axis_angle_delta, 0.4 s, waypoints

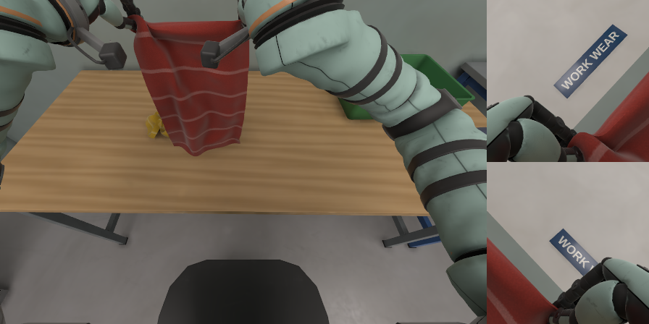R 521 -6 409, 70 11 -71, 70 10 71, 0, tips 14 31 106, 18 42 106, 5 41 106. L 521 181 409, 70 -10 -71, -70 10 -71, 0, tips 14 -31 105, 19 -42 105, 5 -42 105. Base. Head 0 48. Camera 148 -3 534, 55 0 -84, 0 -100 0

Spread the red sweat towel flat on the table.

right position: 0.0 -0.1 0.0; rotation: -0.78 0.35 -0.51 0.6; thumb: 0.2 3.1 -1.5; index: -0.3 -1.9 -0.9; middle: 0.0 -1.0 -0.6
left position: 0.0 0.3 -0.1; rotation: 0.13 0.24 0.96 0.2; thumb: 0.2 -3.1 -1.6; index: -0.4 1.9 -1.0; middle: -0.1 1.0 -0.6
base: 1.2 -6.4 0.1
head: -0.1 0.0
